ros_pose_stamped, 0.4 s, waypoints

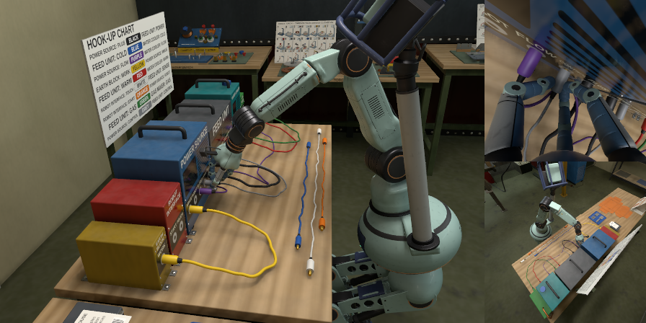R 528 136 79, 50 -13 -85, 1 -99 16, 8, tips 0 -26 145, 4 1 147, -6 1 148. Base. Camera 200 1225 719, 19 -87 -46, -98 -18 -5
pose: {position: {x: 0.5281, y: 0.1360, z: 0.0794}, orientation: {x: 0.963, y: 0.024, z: 0.259, w: 0.074}}
gripper: {position: 0.0080}
thumb: {thumb_x: 0.0000, thumb_y: -0.0263, thumb_z: 0.1455}
index: {index_x: 0.0036, index_y: 0.0012, index_z: 0.1475}
middle: {middle_x: -0.0058, middle_y: 0.0013, middle_z: 0.1478}
base: {forward: 0.0000, left: 0.0000, turn_left: 0.000}

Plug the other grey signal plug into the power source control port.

pose: {position: {x: 0.5376, y: 0.1357, z: 0.0785}, orientation: {x: 0.962, y: 0.022, z: 0.262, w: 0.074}}
gripper: {position: 0.0349}
thumb: {thumb_x: 0.0000, thumb_y: 0.0023, thumb_z: 0.1308}
index: {index_x: -0.0324, index_y: -0.0187, index_z: 0.1108}
middle: {middle_x: 0.0318, middle_y: -0.0184, middle_z: 0.1107}
base: {forward: 0.0002, left: 0.0000, turn_left: 0.000}
